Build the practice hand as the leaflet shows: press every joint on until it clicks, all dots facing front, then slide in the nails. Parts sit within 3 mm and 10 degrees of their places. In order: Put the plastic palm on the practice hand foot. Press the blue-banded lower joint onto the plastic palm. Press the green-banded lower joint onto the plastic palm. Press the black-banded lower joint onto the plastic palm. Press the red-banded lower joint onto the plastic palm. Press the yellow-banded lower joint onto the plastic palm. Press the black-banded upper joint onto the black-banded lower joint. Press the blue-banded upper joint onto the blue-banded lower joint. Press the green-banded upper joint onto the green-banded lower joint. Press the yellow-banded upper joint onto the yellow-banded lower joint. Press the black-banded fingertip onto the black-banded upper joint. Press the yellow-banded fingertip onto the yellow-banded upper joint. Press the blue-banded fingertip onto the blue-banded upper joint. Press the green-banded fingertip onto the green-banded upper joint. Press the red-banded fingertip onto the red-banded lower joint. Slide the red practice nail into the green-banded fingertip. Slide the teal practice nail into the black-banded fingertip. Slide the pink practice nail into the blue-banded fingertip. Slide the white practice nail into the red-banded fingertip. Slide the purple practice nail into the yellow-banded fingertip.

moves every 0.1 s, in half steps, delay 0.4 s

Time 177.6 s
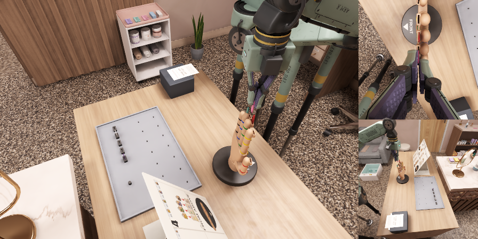C548 R539596352500600500400500501001e614573387

R500512500e504492509
R500508500e502492507
Re501496504
hold
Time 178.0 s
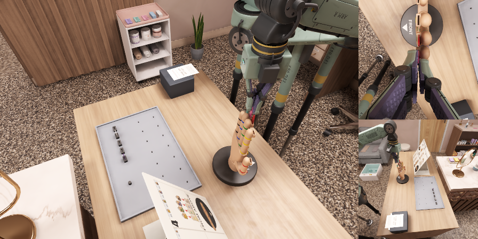C548 R539600352500600500400500501001e615572388

hold
R500500500502500500510
R500500500502500500507
hold
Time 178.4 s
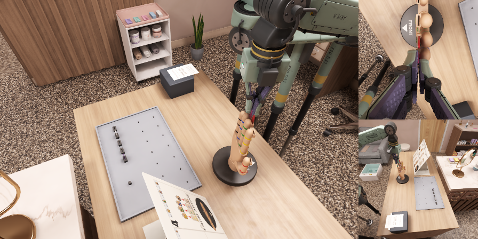C548 R539602352500600500400500501001e616571390

hold
hold
R500496500e499504496
R500490500e498510491
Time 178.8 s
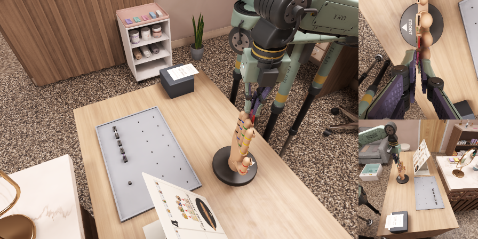C548 R539602352500600501400500501013e616571389

R500482500
R496476499
R483470504e481496485
R465472510498498500500e469496476
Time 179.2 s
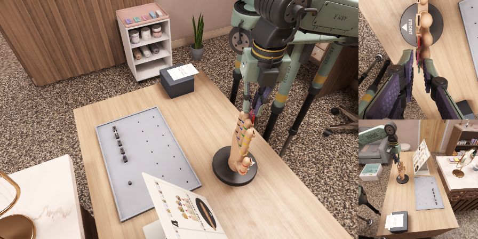C548 R539601352500600500400500501013e615572389

R434496517500494500500e454502462
R412524524500490500500
R399544527500490500500
R401548528500488500500
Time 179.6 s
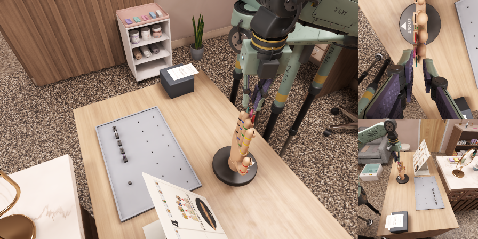C548 R536595353500600500400500501013e612571386

R398550529500488500500
R399550527500488502500e429508462
R396552529500486502500
R399550527500486502500
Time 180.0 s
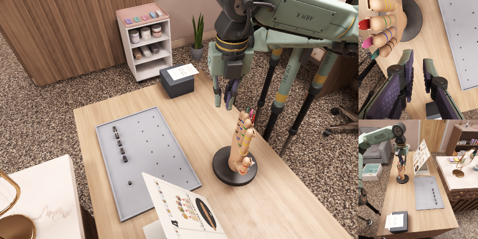C548 R517602358500600500400500493013e599570378

R401548528500486502500
R401548528500486502500
R399550527500486502500
R397550527500486502500
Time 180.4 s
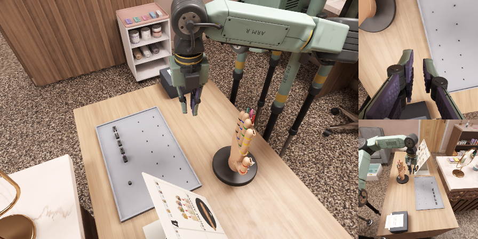C548 R496613363501600500401501484013e583571370

R399550525500488502500
R399550527500488502500
R396550529500488502500
R399550527500488502500
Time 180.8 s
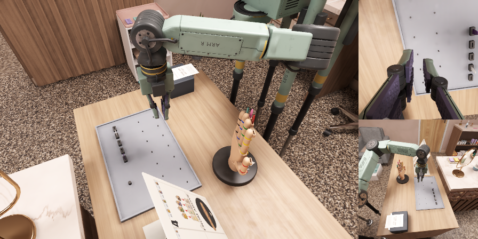C548 R475623369501600500403501474013e564572366

R399550527500488502500
R404550524500490502500
R423546521500492502500
R450538513
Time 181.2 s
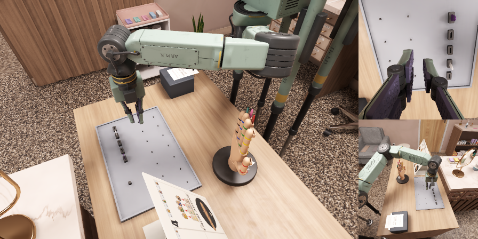C548 R454633375501600500406501466013e544576366

R476522505
hold
R498502500500498502500
R500500500
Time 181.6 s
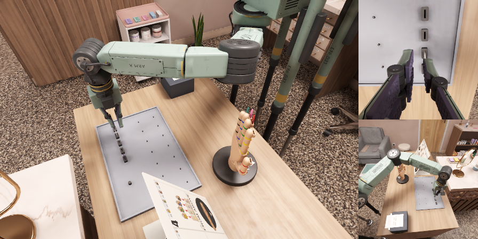C548 R438642379501600500408501461013e528581369

hold
hold
hold
R499518498
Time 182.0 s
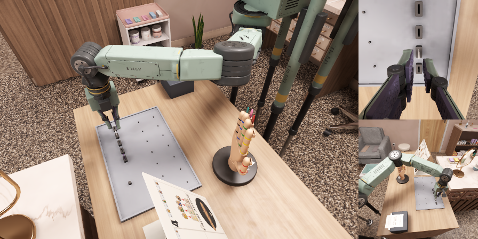C548 R437643379500600500408500460013e527581369

R499536498
R499546498
R500538500
R500526500
R500514500
hold
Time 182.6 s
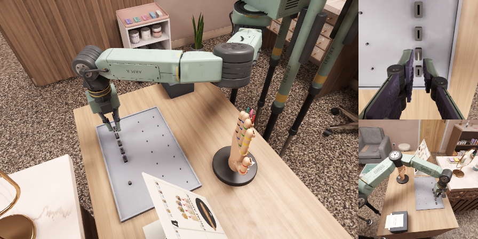C548 R437648379500600500408500460013e527584368

hold
hold
R500500500500500500487
hold
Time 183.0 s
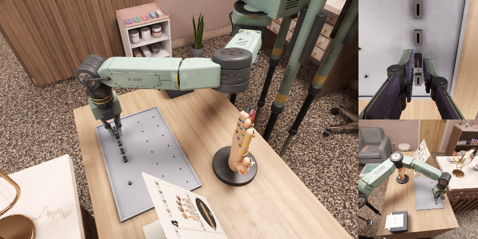C548 R437653379500600500408500460013e527586367

hold
hold
hold
hold
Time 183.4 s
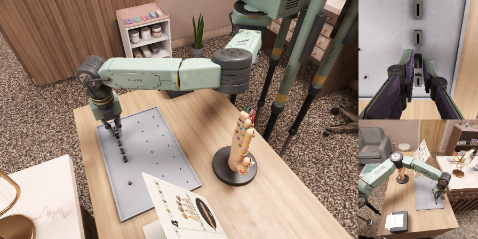C548 R437653379500600500408500460006e527586367

hold
hold
hold
hold
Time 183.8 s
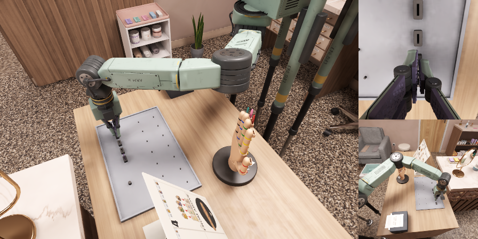C548 R437653379500600500408500460001e527586367

R500482500
R502460500
R507426498
R516406492
R533398481500502500500
R554408472500506500500
R575428462500508500500
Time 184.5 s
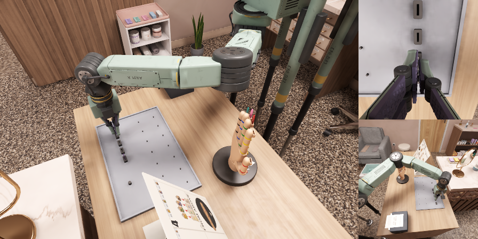C548 R437648379500600500408500460001e528582368

R591446454500510498500
R597464449500510498500
R600470444500512498500
R597474441500512498500
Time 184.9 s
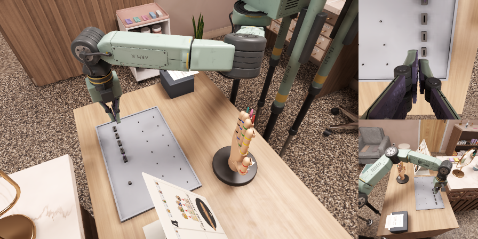C548 R445628374499600500407499462001e538574368

R595474437500514498500
R594474434500514498500e581496505
R593472432500514498500
R590472433500514500500
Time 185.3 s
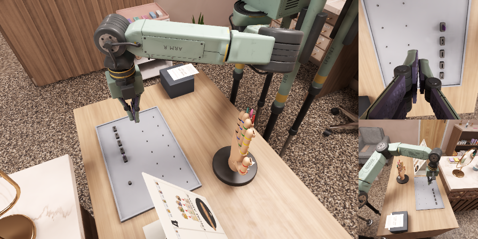C548 R465620364499600500405499470001e557572366

R591474429500514500500
R590474433498512500500
R594472436499512498500
R598472443499514498500
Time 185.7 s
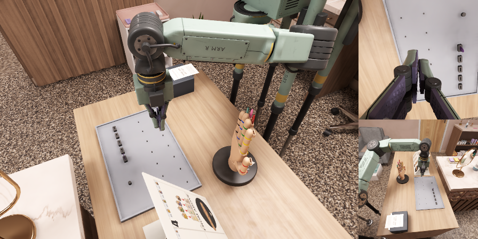C548 R484614351499600500402499479001e574572368

R601472448500514498500
R604472461500512498500
R608474470500510498500
R609478481498510500500
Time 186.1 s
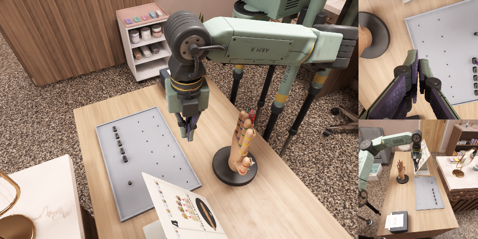C548 R503609337499600500401499488001e586573370

R606486486500510500500
R578504492e553504529
R548522497500504498500e534496523
R521520499e517494514
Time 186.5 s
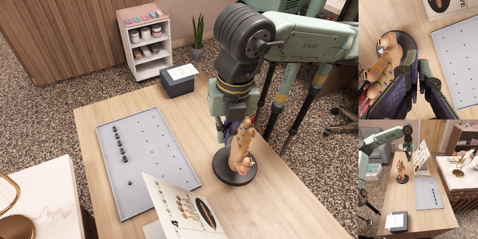C548 R525603330499600500400499497001e599574376

hold
hold
hold
R495506503
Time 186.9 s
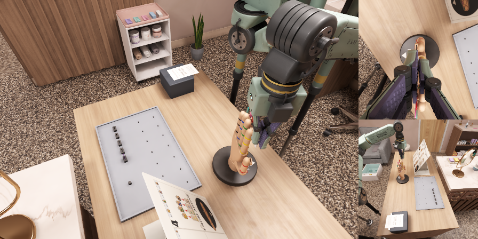C548 R540605329500600500400500502001e607574381

R491518504
R493546502
R496568499
R500564500
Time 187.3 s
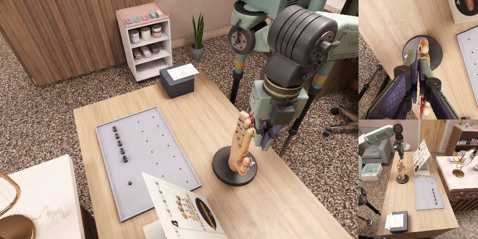C548 R540605329500600500400500502001e607574381

R500540500
R500522500
R500516500
R500514500
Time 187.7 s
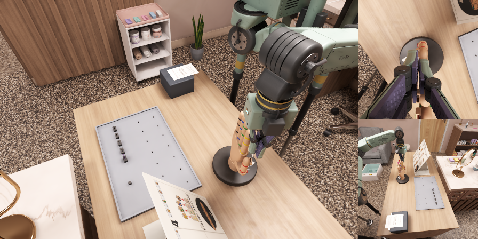C548 R539616329500600500400500502001e609580380

R500512500
R500508500
hold
hold
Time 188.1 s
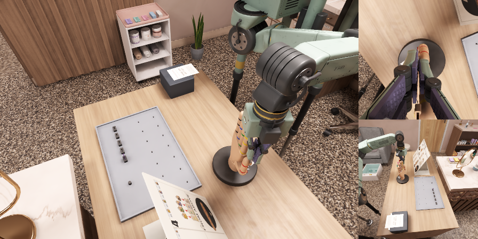C548 R539620329500600500400500502001e610582380

R500500500502500499510
R500500500502500499507
R500500500500500500500
hold
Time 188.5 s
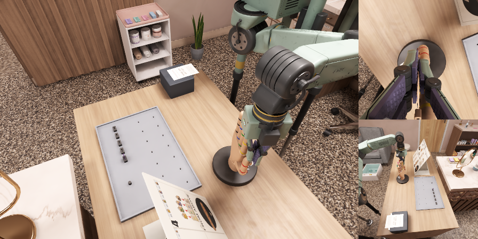C548 R539621329500600500400500502001e611582380

hold
R500496500
R500490500
R500482500
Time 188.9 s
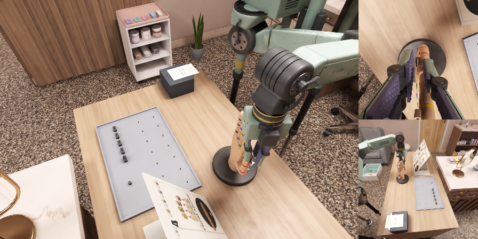C548 R539621329500600500400500502013e610582380

R497476497500496500500
R480476489500484500500
R458480480500466500500
R434496468500440500500
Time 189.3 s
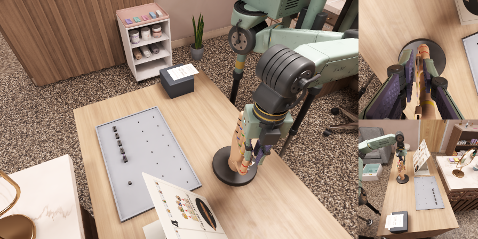C548 R539619329500600500400500502013e610582380

R415512459500420500500
R409522460500410500500
R409524466500406500500
R412524481498406500500
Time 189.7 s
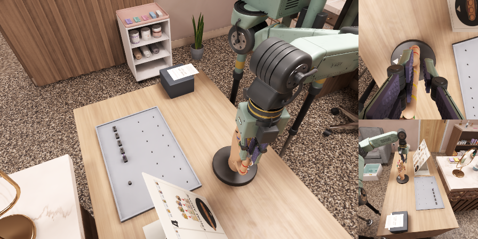C548 R531616325500600500403500478013e602578376

R414524498498406500500
R416524515498406500500
R419524528498404500500e451482497
R429524538498408501500e462490495
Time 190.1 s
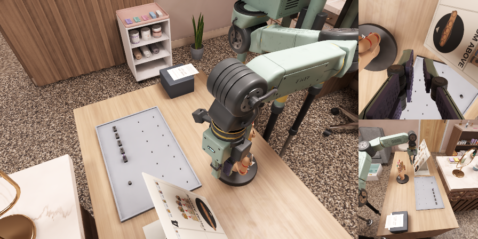C548 R515620318500600501430501428013e589576370

R433522548500406502500e469508491
R438522553500406502500e473504493
R441522556500406500500e471512491
R441520558500406500500e467510492
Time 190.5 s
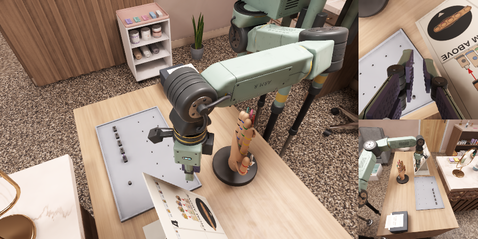C548 R496625323501600500498500400013e574573367

R437522557500406500500e463508493
R435522554500406500500e457514492
R433522556500406500500e452512495
R428524553502406500500
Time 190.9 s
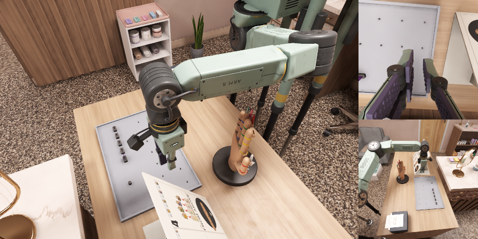C548 R483630334500600500561500421013e568575365

R419526546500408500500
R410528540500408502500
R410528532500416502500
R427530521500436502500
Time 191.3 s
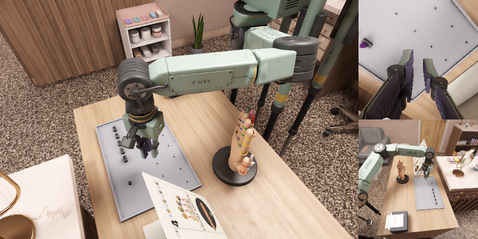C548 R469635346501600500597499475013e557577364

R447528514500458500500
R476518505500478500500
R493506502500492502500
hold
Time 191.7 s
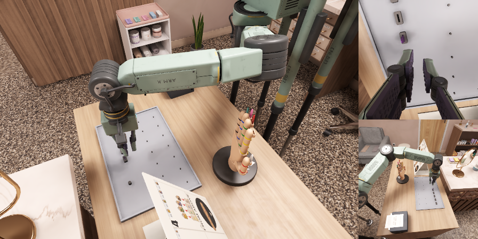C548 R452641352500600500595499532013e541577366

hold
R499520498500502500500
R499540498500504500500
R500546498
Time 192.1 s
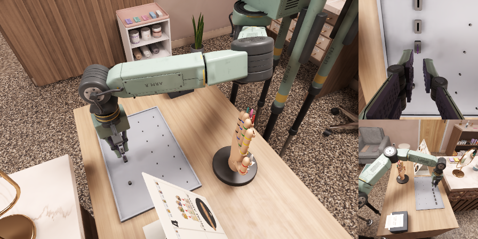C548 R449643353500600500591500541013e538578366

R500538500
R500526500
R500516500
hold
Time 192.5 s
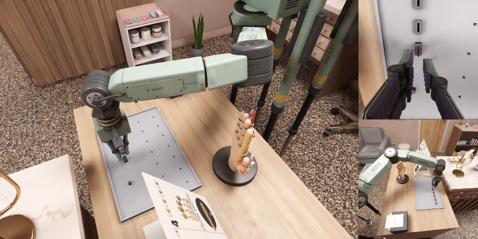C548 R449649353500600500592500540013e538580366

hold
R500500500500500500487
hold
hold
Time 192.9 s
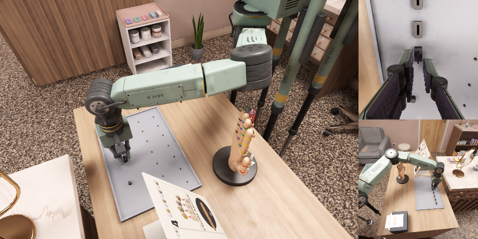C548 R449653353500600500592500540013e538582365

hold
hold
hold
R500480502
R502458500
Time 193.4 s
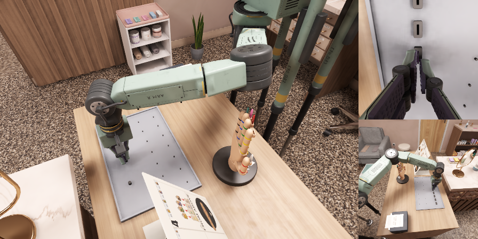C548 R449653353500600500592500540001e538582365

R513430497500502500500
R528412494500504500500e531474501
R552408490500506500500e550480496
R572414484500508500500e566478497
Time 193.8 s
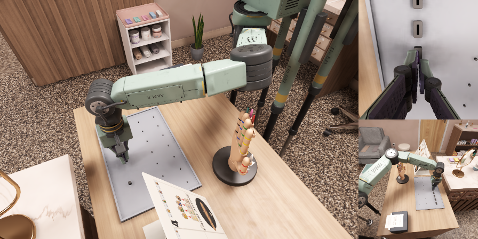C548 R449651353500600500592500540001e538580366

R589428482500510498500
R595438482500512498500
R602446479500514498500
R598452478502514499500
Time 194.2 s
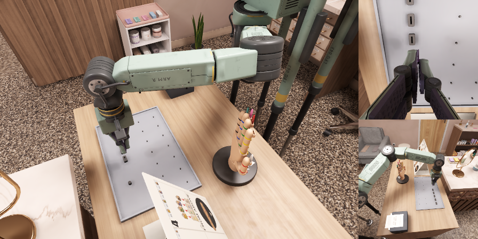C548 R456634351499600499593501537002e548575366

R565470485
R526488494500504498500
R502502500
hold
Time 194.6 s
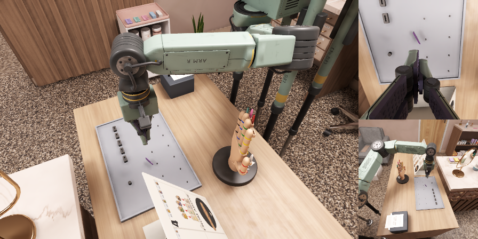C548 R475621348499600499596501528000e566570368

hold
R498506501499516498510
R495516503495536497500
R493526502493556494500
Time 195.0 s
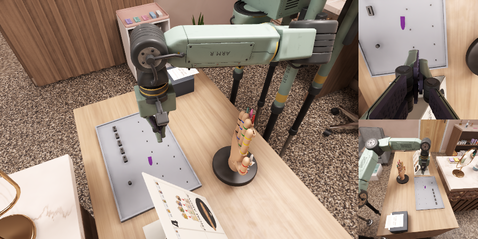C548 R481618347500600500597500525000e568569368

R491530502492572490500
R491534504493580488500
R488536505493582486500
R491536504494584484500
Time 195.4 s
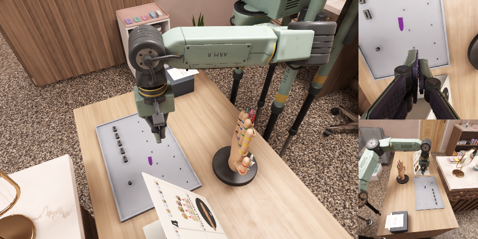C548 R481620347501600497600499509006e567571367

R488536505494584482500
R491536504496582481500
R491534504497580479500
R491534504499582477500
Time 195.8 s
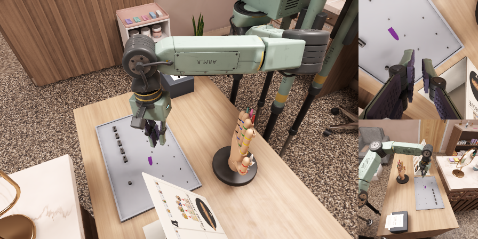C548 R479627348507599490589489455010e563575365

R488534505499582477500
R489536503502582476500
R491534504502578474500
R491534504503578472500
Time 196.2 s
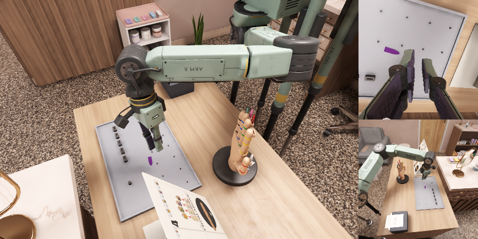C548 R477634348513597482547478414010e558577364

R490534506504580468500
R489534503506578468500
R489536503506578466500
R491534504506574466500
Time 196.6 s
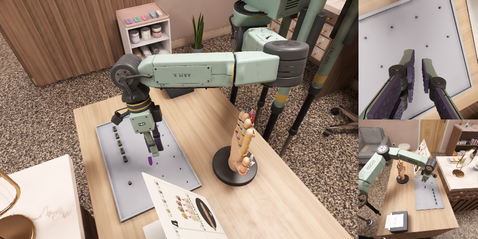C548 R475642349518595474488476404010e553580363

R490532506508572465500
R493528504507560469500
R493520502506544477500
R496510501503524488500
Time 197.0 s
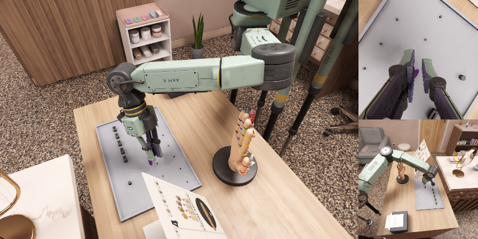C548 R472649350523591466435489425010e547581364

hold
hold
R500506500
R498512501
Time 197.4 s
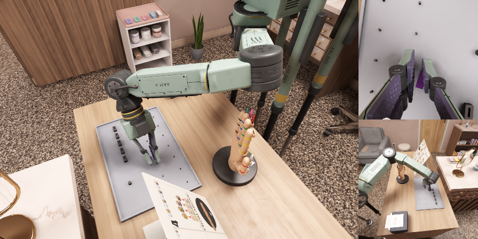C548 R471654351527588461411507455010e542582364

R498514501
R496510499
R493506496
R483502494
